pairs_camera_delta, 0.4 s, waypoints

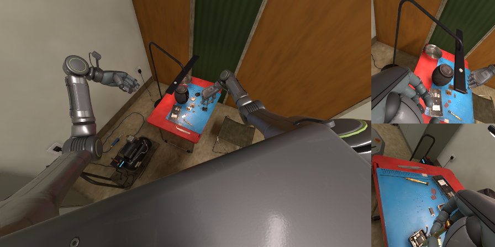R 165 -150 962, -1 51 86, -96 23 -14, 0, tips 21 43 127, 23 64 130, 8 54 74, -13 52 66, -26 50 60. L -252 -174 649, 74 57 35, -7 59 -81, 10, tips 21 -36 128, 21 -76 130, 7 -52 88, -12 -48 79, -25 -47 71. Camera 804, 0 -52 -85

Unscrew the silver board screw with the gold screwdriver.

R: position x=+0 y=+3 z=+0 rotation rx=-0.5 ry=-4.8 rz=-7.9 thumb thumb_x=+1 thumb_y=+10 thumb_z=-5 index index_x=+2 index_y=-9 index_z=-5 middle middle_x=+0 middle_y=-1 middle_z=+1 ring ring_x=+1 ring_y=+0 ring_z=+0 little little_x=+1 little_y=+0 little_z=+0 | L: position x=+0 y=+0 z=+0 grip=+1 thumb thumb_x=+0 thumb_y=+0 thumb_z=+0 index index_x=+0 index_y=+0 index_z=+0 middle middle_x=+0 middle_y=+0 middle_z=+0 ring ring_x=+0 ring_y=+0 ring_z=+0 little little_x=+0 little_y=+0 little_z=+0
